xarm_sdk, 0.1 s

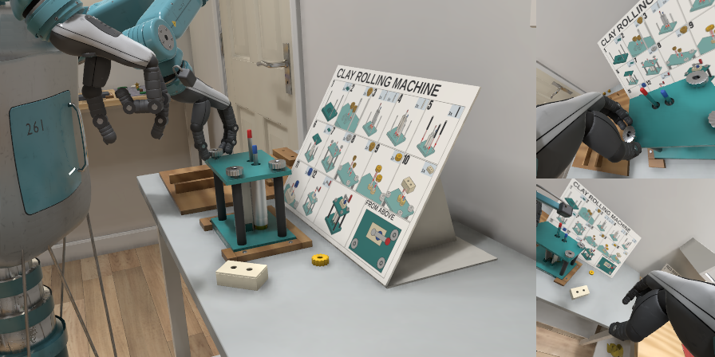R 448 -302 263, 0 0 -100, 97 26 0, 24, tips 15 19 125, 15 74 125, 6 43 74. L 446 35 151, 0 0 -100, -51 -86 0, 34, tips 15 -22 124, 24 -71 126, 6 -72 126. Base. Camera 730 -923 393, -19 94 -29, 98 17 -8
right.set_servo_cartesian([448.0, -302.3, 262.7, 179.8, -0.2, 104.8])
right.set_gripper_position(217)
right.move_thumb(14.9, 19.4, 124.7)
right.move_index(15.4, 74.4, 125.3)
right.move_middle(6.1, 43.4, 74.1)
left.set_servo_cartesian([445.7, 35.5, 150.9, 179.9, -0.1, -30.7])
left.set_gripper_position(301)
left.move_thumb(15.2, -22.5, 124.4)
left.move_index(23.9, -71.3, 125.7)
left.move_middle(6.4, -71.6, 125.6)
base.move(0.0, 0.0, 0.0)

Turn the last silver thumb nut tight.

right.set_servo_cartesian([447.7, -302.5, 262.7, 179.9, -0.2, 104.8])
right.set_gripper_position(219)
right.move_thumb(15.0, 19.1, 124.7)
right.move_middle(6.5, 44.0, 74.2)
left.set_servo_cartesian([445.9, 35.4, 150.8, 179.9, -0.1, -31.2])
left.set_gripper_position(245)
left.move_thumb(15.2, -26.5, 124.4)
left.move_index(23.9, -66.3, 125.7)
left.move_middle(6.4, -66.6, 125.6)
